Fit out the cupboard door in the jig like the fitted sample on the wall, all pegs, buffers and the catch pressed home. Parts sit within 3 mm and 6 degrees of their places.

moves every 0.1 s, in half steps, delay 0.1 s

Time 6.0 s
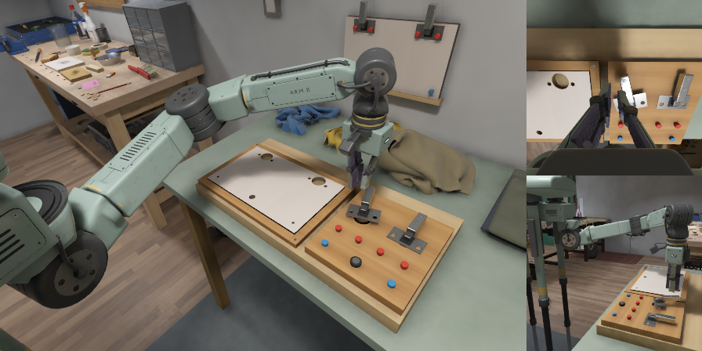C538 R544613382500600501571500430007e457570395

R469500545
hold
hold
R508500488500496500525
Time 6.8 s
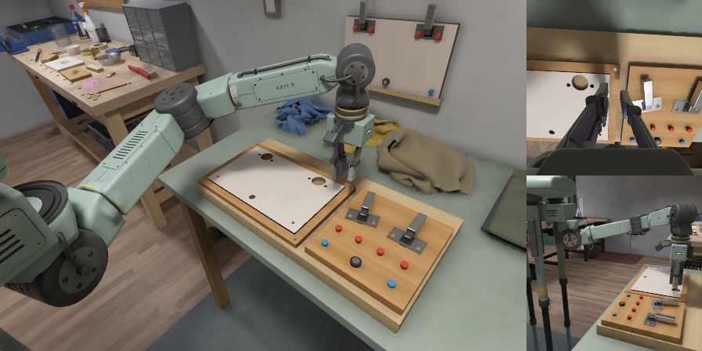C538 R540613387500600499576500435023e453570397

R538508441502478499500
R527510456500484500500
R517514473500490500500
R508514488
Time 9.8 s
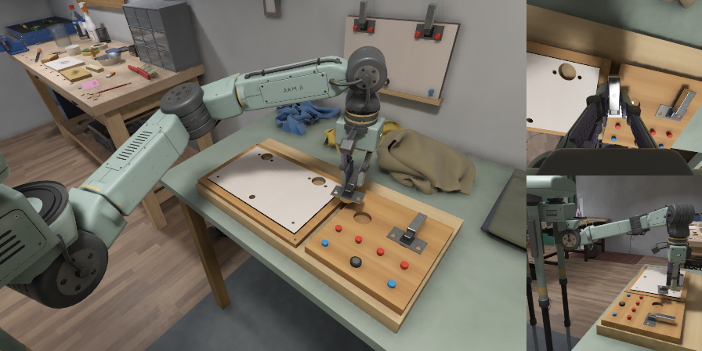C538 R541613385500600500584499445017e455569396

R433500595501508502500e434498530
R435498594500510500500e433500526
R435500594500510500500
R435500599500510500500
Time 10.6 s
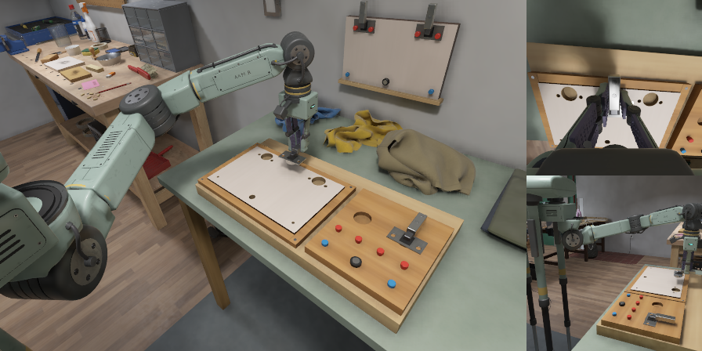C538 R514613425500600500575500434017e429572406

R444502584500508500500
R456508566500508500500
R469514545
R481516527
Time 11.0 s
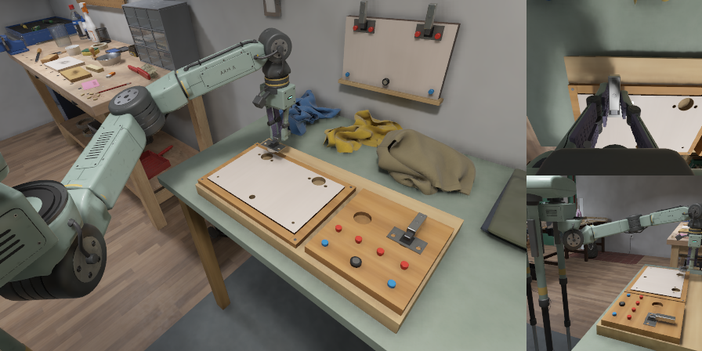C538 R503614442500600499572500430017e422572407

R492514512
R497510503
R500506500500502500500
hold
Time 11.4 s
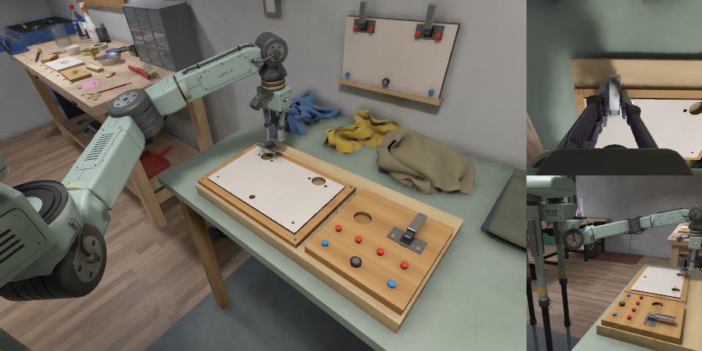C538 R501617444500600500571500430017e421574407

R502500499500500500500
hold
hold
hold
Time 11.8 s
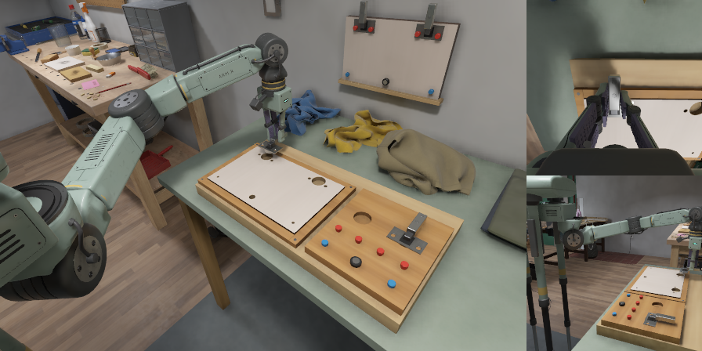C538 R501617444500600500571500430017e421574407

R487506490
R479512481
R483514485
R493512494
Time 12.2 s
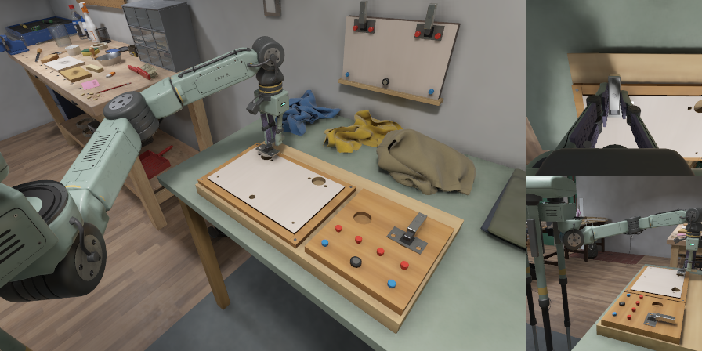C538 R499619442500600500571500430017e418575408

R500516500e496500500
R500520500
R500516500
R500514500
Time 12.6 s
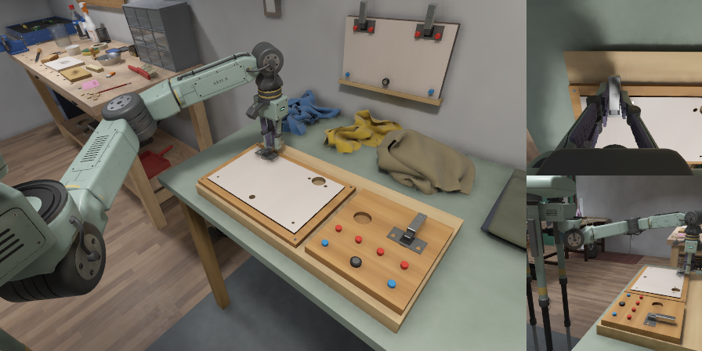C538 R498622441500600500571500430017e416576408

R500508500
hold
hold
R500502500500500500511
hold
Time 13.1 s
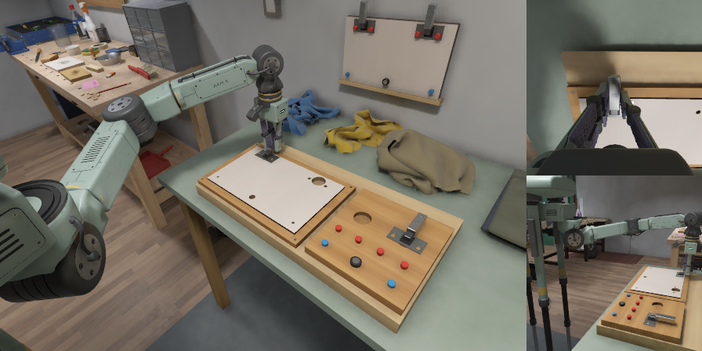C538 R498623441500600500571500430017e416577408

hold
hold
hold
hold
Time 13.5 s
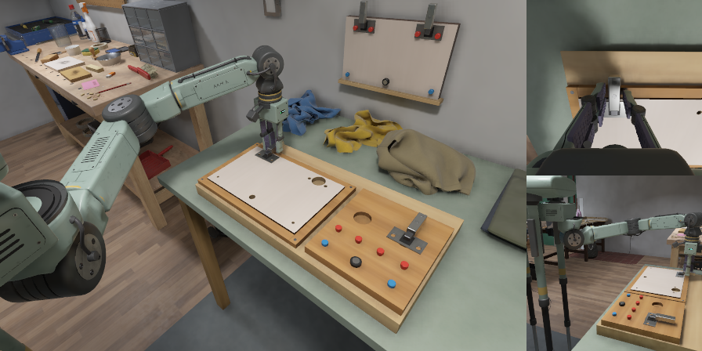C538 R498623441500600500571500430028e416577408

R500490500
R500474500
R507460491
R519458477
R536462457
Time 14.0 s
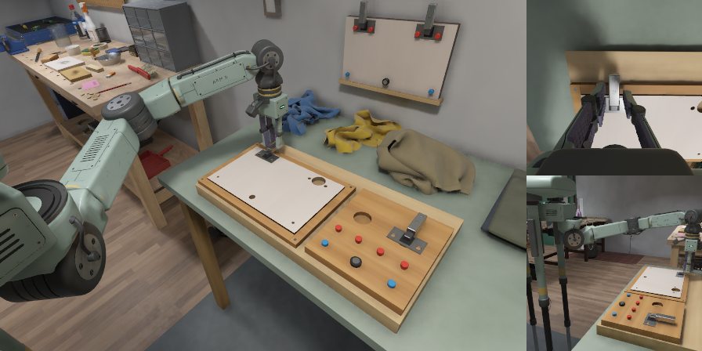C538 R499619441500600500571500430028e417575408

R550474438e536480494
R564486419e544484492
R576494408e554492490
R584500396e566496488
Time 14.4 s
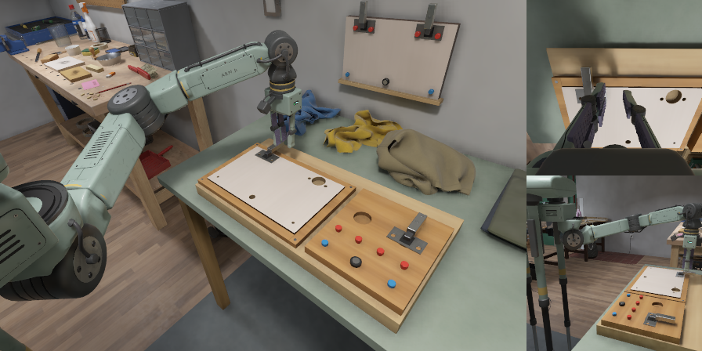C538 R508613429500600500571500430028e424571407

R584502396e571496483
R584500396e576496479
R583500398e578496474
R583500396e580496469
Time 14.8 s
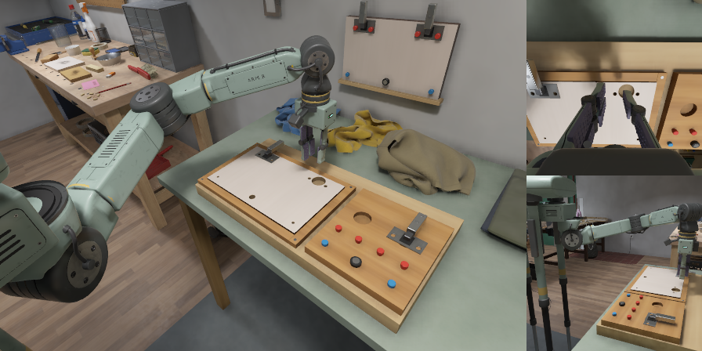C538 R526613407500600500571500430028e439570403

R585500393e588498461
R584498396e587498455
R581500399e582494448
R584500396e585492439
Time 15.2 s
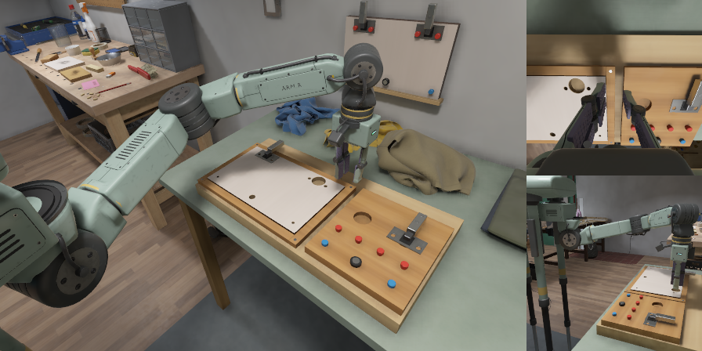C538 R544613385499600500571500430028e457570395

R583500396
R577502403
R566506418
R549510441501500497500
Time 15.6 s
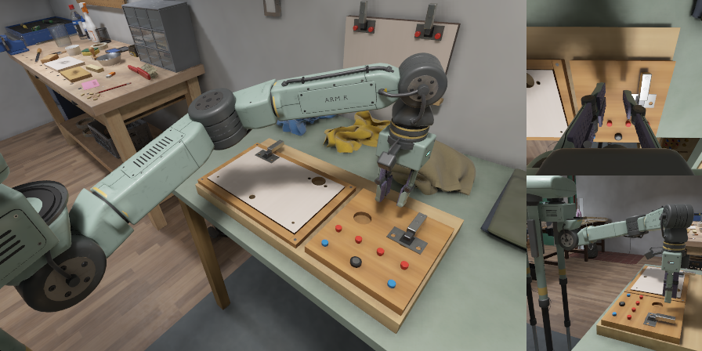C538 R559613366499600500571500430028e475569381

R532514463
R518514480
R508512492
hold
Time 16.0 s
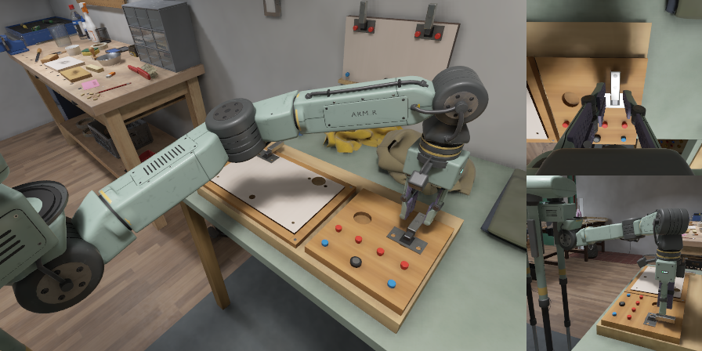C538 R569615354500600500571500430028e482571373

R498502501
hold
hold
hold
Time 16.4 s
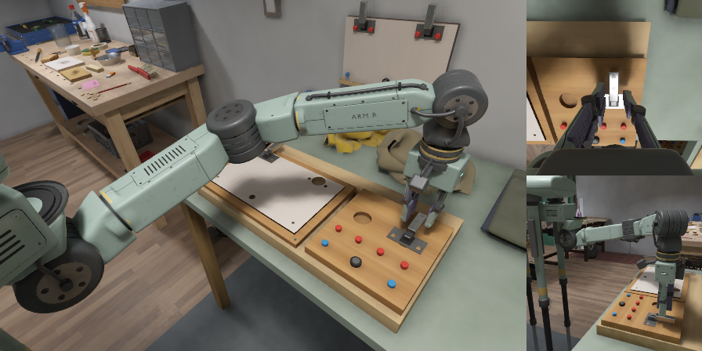C538 R569616354500600500571500430028e482571373

hold
R501514502e499500503
R501528502
R499532503
R500526500500500500481
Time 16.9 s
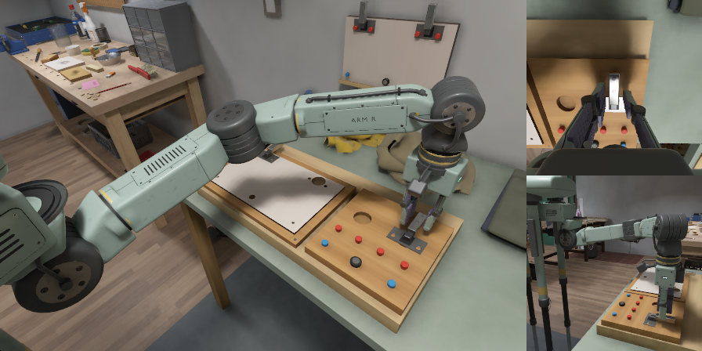C538 R569620354500600500571500430028e482572374

R501516502
R500510500
hold
R500502500
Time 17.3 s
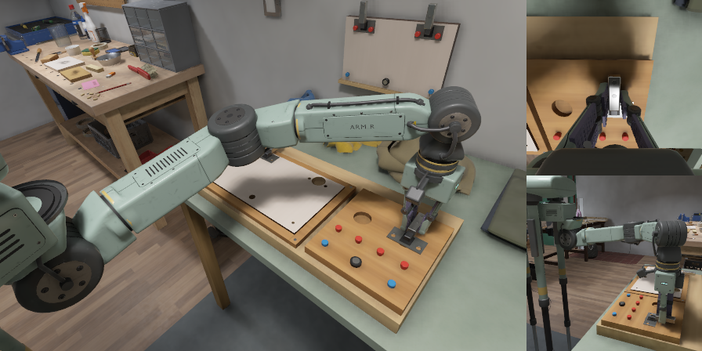C538 R569623354500600500571500430018e482574375

hold
R500500500
R500492500
R500480500
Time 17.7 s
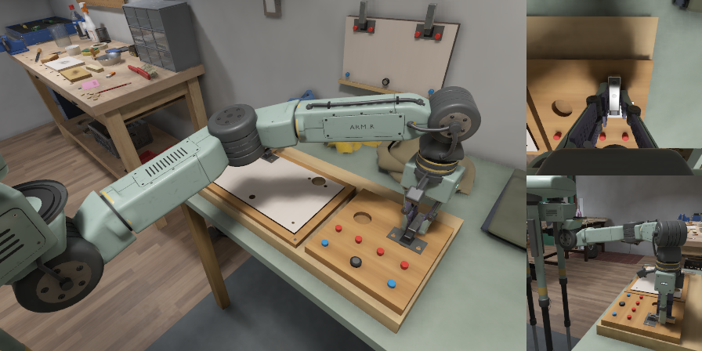C538 R569623354500600500571500430017e482574375

R500464500
R499454503
R491460515
R479476533e480482519
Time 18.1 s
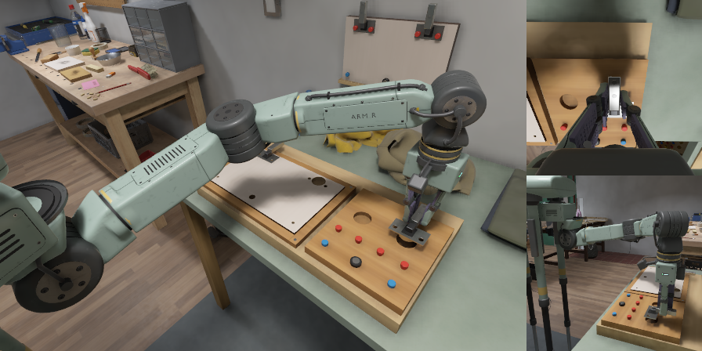C538 R569615355500600500571500430017e482572374

R467488555e462486538
R455492575
R445496592
R438500606
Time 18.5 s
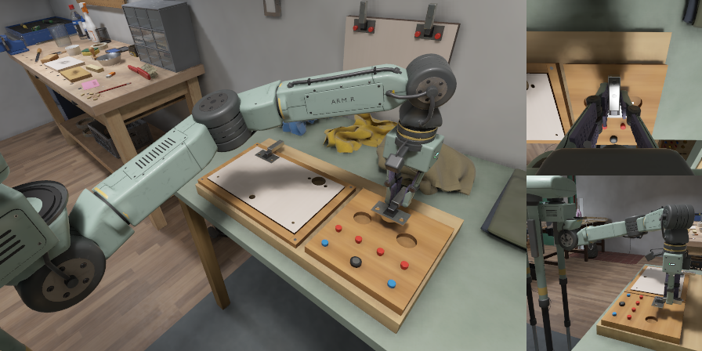C538 R561613367501600500571500430017e475569381

R436500607e432500554
R435500605e431496548
R436498607e435500542
R437502604e444504536
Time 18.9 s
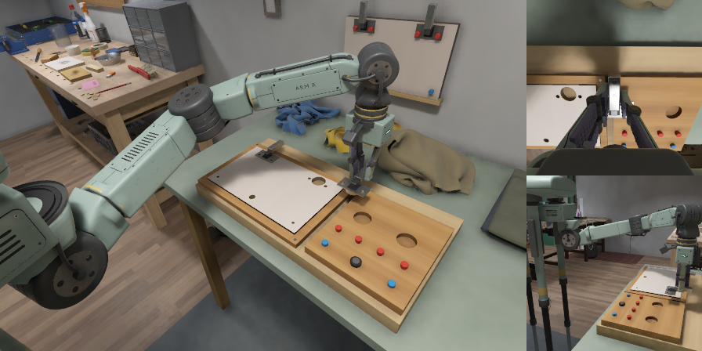C538 R547613390501600500571500430017e460569393

R443504593e450504530
R455508575e459504521
R471512549
R481516532
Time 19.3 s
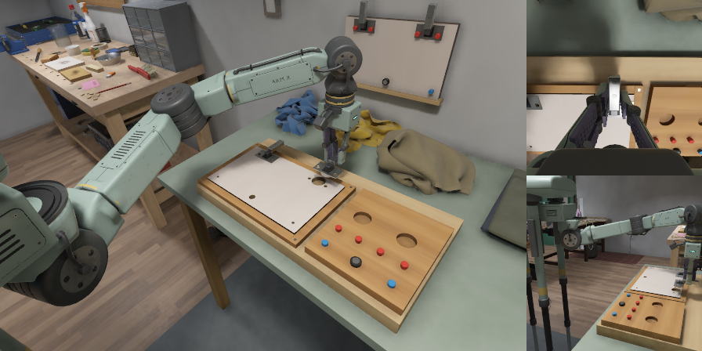C538 R537614408500600500571500430017e449570399

R491514515
R497512503
R500506500
hold
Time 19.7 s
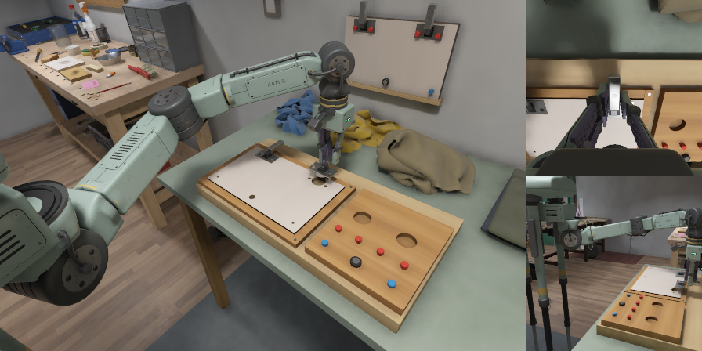C538 R535617410500600500571500430017e447572401

hold
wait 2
R489506489
R481514480
R482516484
